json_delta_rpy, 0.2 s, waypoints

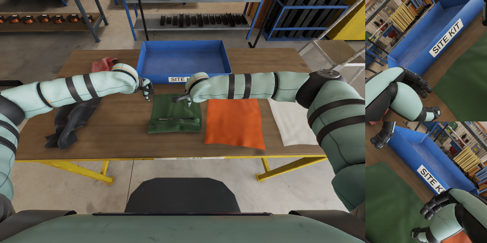R 501 -25 69, -1 5 -100, 100 7 -1, 26, tips 13 20 105, 18 59 105, 4 59 105. L 522 149 79, -3 -7 -100, -100 8 2, 27, tips 12 -20 104, 18 -59 105, 3 -60 105. Base. Head 0 55. Camera 100 0 556, 52 0 -86, 0 -100 0

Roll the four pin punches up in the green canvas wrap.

{"right": {"position": {"x": 44.1, "y": -17.0, "z": -9.1}, "rotation": {"roll": 0.9, "pitch": -0.2, "yaw": 1.0}, "thumb": {"thumb_x": 0.1, "thumb_y": 0.0, "thumb_z": 0.0}, "index": {"index_x": 0.0, "index_y": 0.7, "index_z": 0.1}, "middle": {"middle_x": 0.0, "middle_y": 0.2, "middle_z": 0.1}}, "left": {"position": {"x": 28.8, "y": -17.2, "z": -21.1}, "rotation": {"roll": 0.1, "pitch": 1.4, "yaw": 0.0}, "grip": 0.34, "thumb": {"thumb_x": 0.2, "thumb_y": 0.1, "thumb_z": 0.0}, "index": {"index_x": 0.0, "index_y": -0.1, "index_z": 0.0}, "middle": {"middle_x": 0.0, "middle_y": -0.1, "middle_z": 0.0}}, "base": {"forward": 0.0, "left": 0.2, "turn_left": 0.0}}
